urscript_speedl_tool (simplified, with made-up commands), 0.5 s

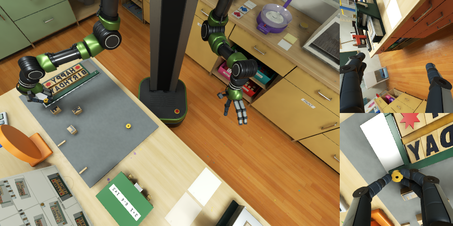R -577 826 416, 0 100 0, 90 0 44, 17, tips 0 -18 145, 12 17 146, -12 16 146. L 381 693 305, 15 62 -77, -11 78 61, 126, tips 0 75 145, 12 -74 147, -12 -74 147. Base. Camera 869, 10 91 41, 99 -10 0

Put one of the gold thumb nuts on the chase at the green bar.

right: speedl(in_tool([0.001, 0.000, 0.005, 0.00, 0.00, 0.52]), a=5)
right: rq_move(251)
right: set_thumb([0.000, 0.000, 0.000])
right: set_index([0.000, 0.000, 0.000])
right: set_middle([0.000, 0.000, 0.000])
left: speedl(in_tool([0.000, 0.000, 0.000, 0.00, 0.00, 0.00]), a=5)
left: rq_move(0)
left: set_thumb([0.000, 0.000, 0.000])
left: set_index([0.000, 0.000, 0.000])
left: set_middle([0.000, 0.000, 0.000])
set_base([0.000, 0.000, 0.000])
